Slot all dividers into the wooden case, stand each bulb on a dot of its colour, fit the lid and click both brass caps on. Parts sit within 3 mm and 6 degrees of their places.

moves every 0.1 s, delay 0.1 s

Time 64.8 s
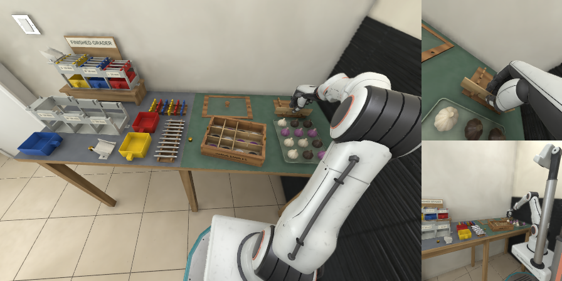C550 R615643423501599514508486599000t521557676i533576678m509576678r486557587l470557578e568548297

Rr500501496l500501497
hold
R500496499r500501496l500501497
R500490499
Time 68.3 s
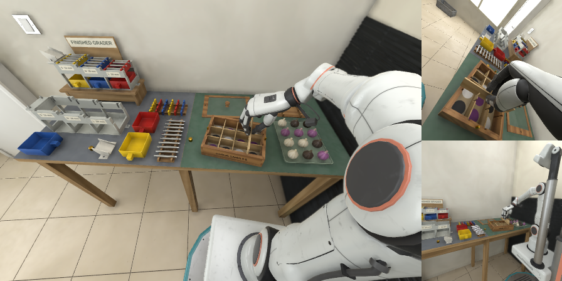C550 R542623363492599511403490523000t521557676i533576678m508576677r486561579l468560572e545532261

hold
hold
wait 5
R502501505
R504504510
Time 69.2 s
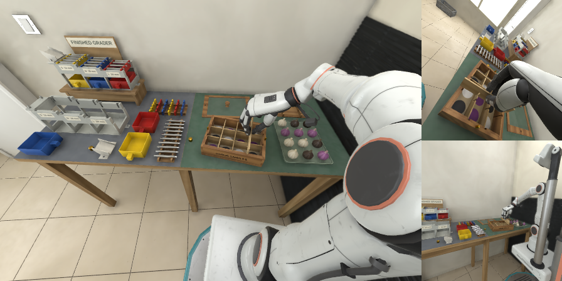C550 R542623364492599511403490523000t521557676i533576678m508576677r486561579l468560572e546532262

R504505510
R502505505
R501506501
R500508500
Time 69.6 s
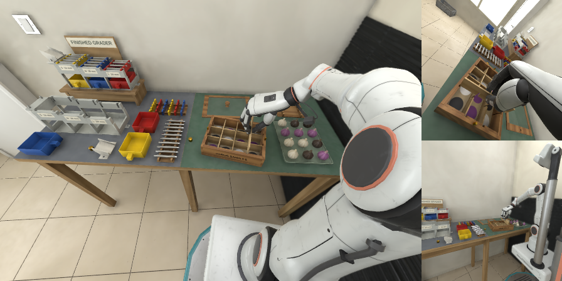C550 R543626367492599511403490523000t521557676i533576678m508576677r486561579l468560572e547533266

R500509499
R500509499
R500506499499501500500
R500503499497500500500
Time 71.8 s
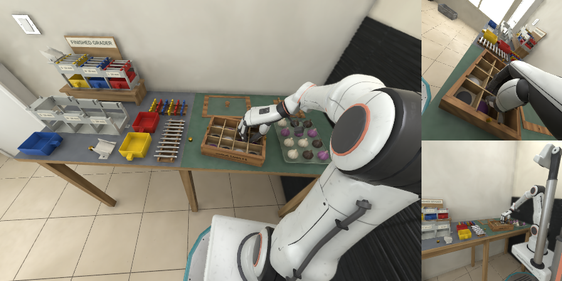C550 R543643368491600502403490524003t520554676i533578678m508579677r486561579l468560572e551535277

hold
R500497499i500502501m500501501r500499502l500499502
R500492500t501499500m500502500r501495505l501497507
R501484500r500497508l501498505
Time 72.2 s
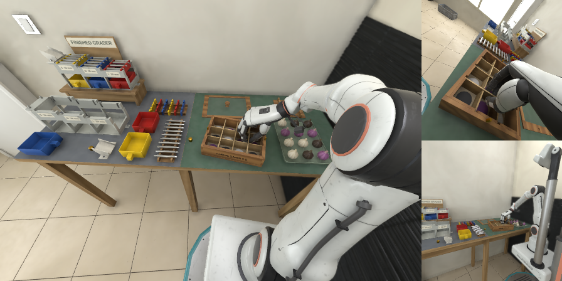C550 R543641368491600502403490524006t520553676i533581678m508580678r486559582l468558575e551535276

R500474499t501499501r500499505l501498507
R500468499r500500503l500500504
R500466499r500500503
R500471499l501500502
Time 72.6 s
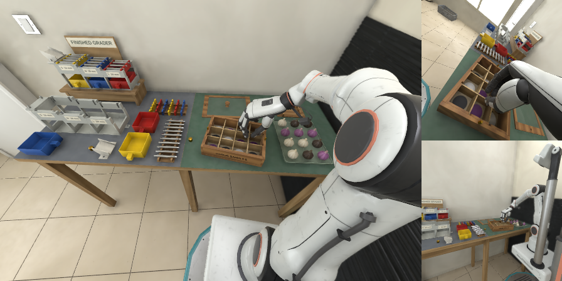C550 R543629368491600503403490524008t521552677i533581678m509581677r486557588l469557581e549534272

R501480499r500500503l501500502
R500489500r500500503
Rr500500503l500499502
Rr500500503
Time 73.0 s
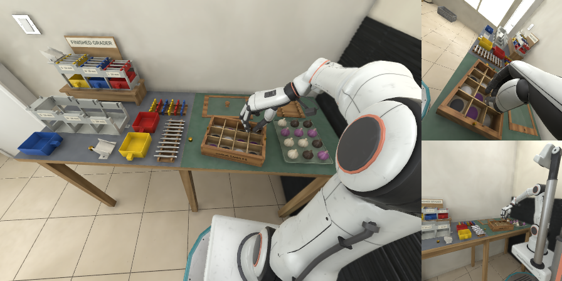C550 R543623368491600502403490524008t521552677i533581678m509581677r486557592l469557584e549534270

Rl501499501
hold
Rt500498500i500504501m500499500
Rt500484503i500520504m499490490
Rt500462504i496542504m499477465
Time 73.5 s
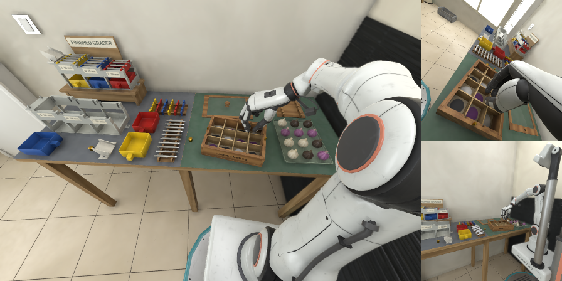C550 R543623368491600502403490524010t521551677i533584679m508581677r486557594l470556585e549534270

Rt500444500i492552499m500480443
Rt501454496i493544494m501494445
Rt501469494i492526494m501502469
hold
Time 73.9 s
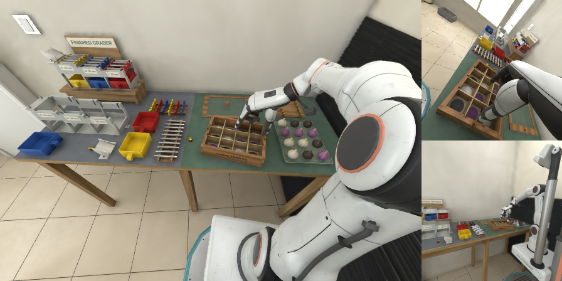C550 R543623368491600502403490524087t522493678i526642678m508560613r486557594l470556585e549534270

Rm501501496
hold
R501499499t499508501i499491502
R506499499500502500500t499514502i499485502m500500499
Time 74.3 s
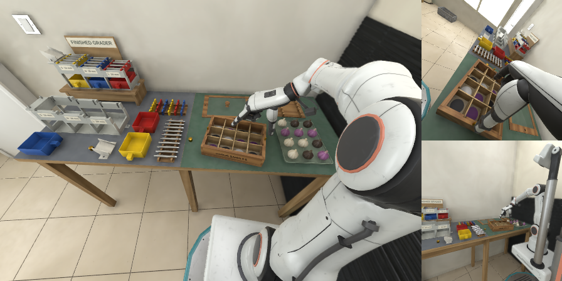C550 R543623368491600502403490524099t522484675i522648676m509562606r486557594l470556585e549534270

R512499499500505500500t500516501i500483501
R521499500500509500500t500513500i500488500
R528500500500512500500t500510500i500489500
R533500500500514500500t500512500i500488500
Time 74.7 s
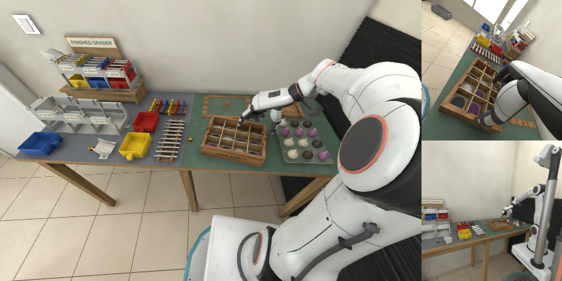C550 R550623368491600503406490533070t521504677i521628678m509562606r486557594l470556585e550534269

R533499499500513500500t500513500i500488500
R534499500500514499500t500511500i500488500
R533499500500514499500t500510500i500488500
R533500500500514499500t500509500i500488500
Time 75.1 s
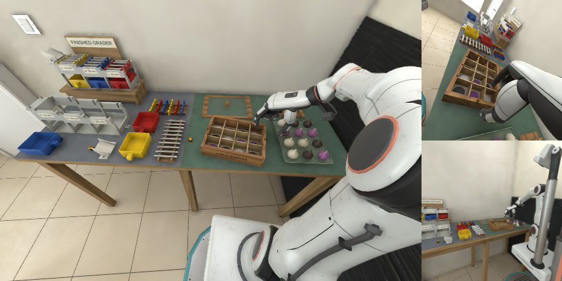C550 R564623369491599504415490552048t521518677i521613678m509562606r486557594l470556585e551533267

R533500500501513498500t500509500i500488500
R533499500501513498500t500509500i500488500
R534499500500514499500t500510500i500487500
R534500500500514499500t500511500i501487500
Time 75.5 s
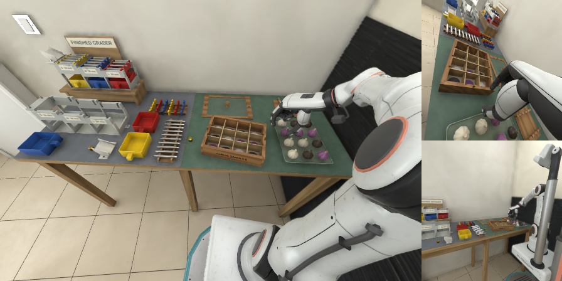C550 R579623369493600506428491569029t521529677i521597678m509561605r486557594l470556585e553533267

R532500500500514499500t500511500i500494500
R530501500500513499500t500511500i500494500
R526504500500511499500t500504500i500498500
R517506500500507498500t500505498i501490498m500500498r500500499l500500499
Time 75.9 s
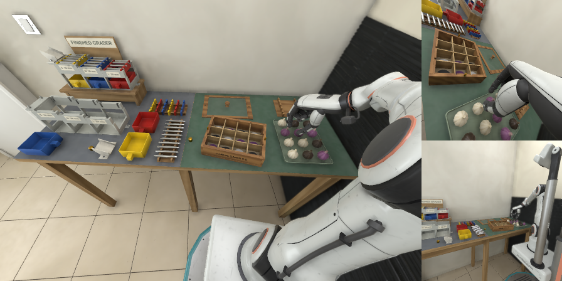C550 R593624369493600507443491582010t522543677i522587679m509562606r486557594l470556585e555534267

R509507500501504498500t500502500i500498500m499500500r499500500l500499500
R503507500t500504500l500500501
R502507500500501499500m500500501r500500501l500500501
R501507499t500504499i501497499r501500500l500500499
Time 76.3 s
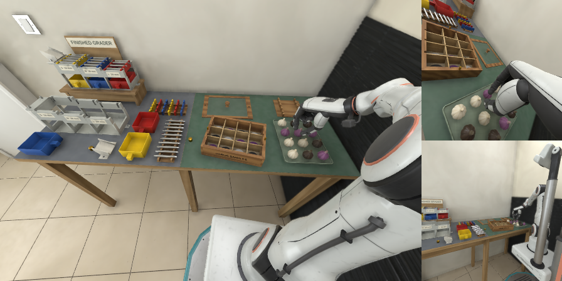C550 R597627370495600507448491585005t522546677i522584678m508562605r486557593l470555585e555534268

R500508499t500501500i500501500r501500500l501500500
R500508499r499500500
R500508500r499500500
R500507500
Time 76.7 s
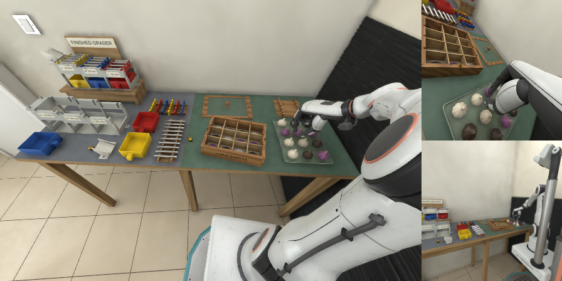C550 R597631370496600507448492585004t522548676i522584678m509562605r486557594l470555585e556534268

R500506499
R500503499
hold
hold
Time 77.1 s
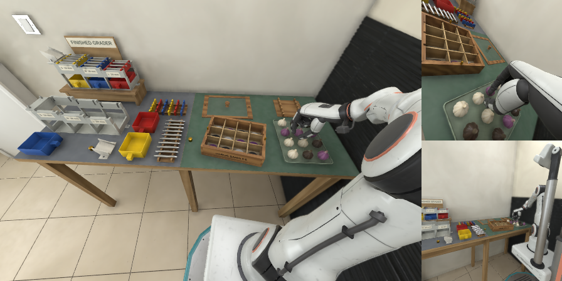C550 R597633370496600507448492585004t522547677i522584678m509562605r486557594l470555585e557534269

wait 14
R497503499
R494506499
R492511498501501501500
R491513498
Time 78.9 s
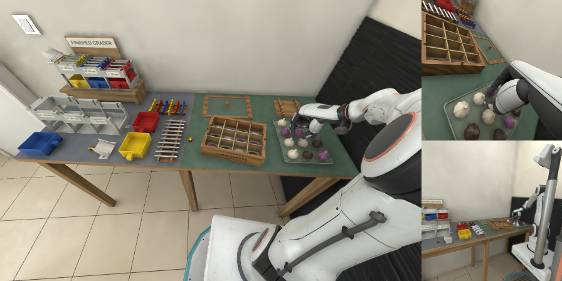C550 R596635370496600507448492585004t522547677i522584678m509562605r486557594l470555585e556534269

R494512499
R498508500t500503500i500497500
R500507499t500505500i501495500
R500504499i501494500
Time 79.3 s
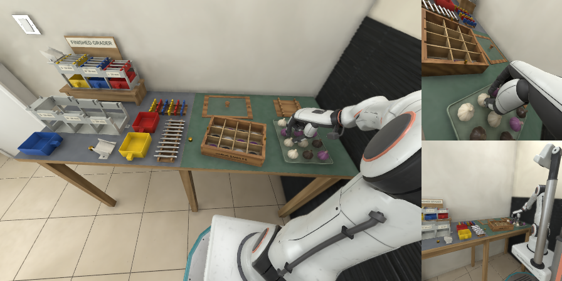C550 R594640369495600508449491585002t522549677i522583678m509562605r486557594l470555585e557534269

R499502499t500504500i501494500
Rt500502499i500497499
Rt501507498i501493497m500500497r500501497l500500497
Rt501511496i501489495m500499495r500500496l501500496
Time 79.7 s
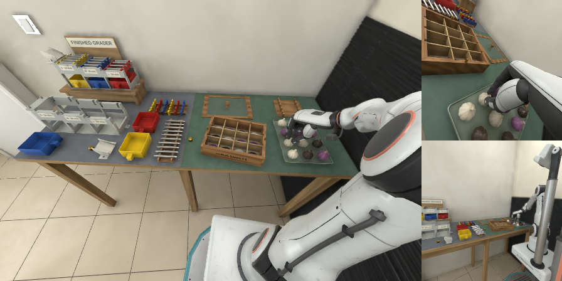C550 R594641369495600508449491586000t521551677i523580679m509562605r486557594l470555585e557535269

Rt501512496i502488495r500500496
Ri502488496m500500495r500500496l501501496
R500498500m500500495r500500496
R500493500r500501496l501501497
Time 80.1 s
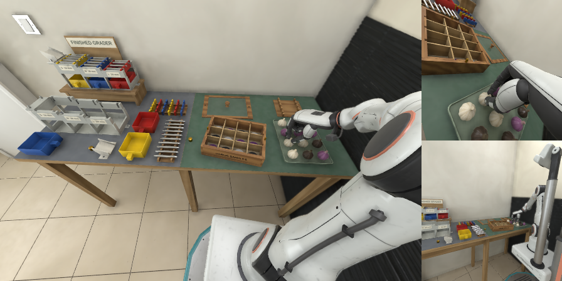C550 R594641369495600508449491586000t522552676i523579678m509561599r486557588l470556580e557535269

R500485500m500500496r500501496l500501497
R498472500m500500496r500501496l500501497
R494462500
R482459504m500500496r500501496l500501497
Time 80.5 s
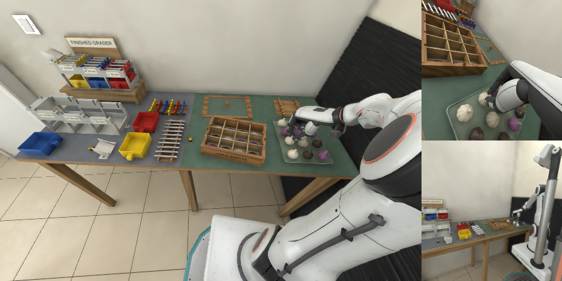C550 R593633369495600508449490586000t522552676i523579678m509562594r486558583l470558576e553533266

R468466509
R453479513m500501497r499502498l500501498
R443490516
R437497518m500502498r499502499l500501499
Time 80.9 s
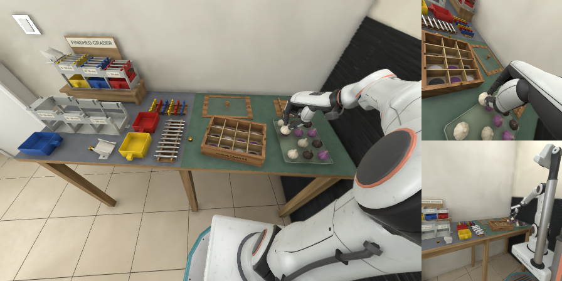C550 R578620374495600507449491586000t522552676i523579678m509562590r486559580l469559573e546532260

R435500518
R435500518
R435499518
R437499517
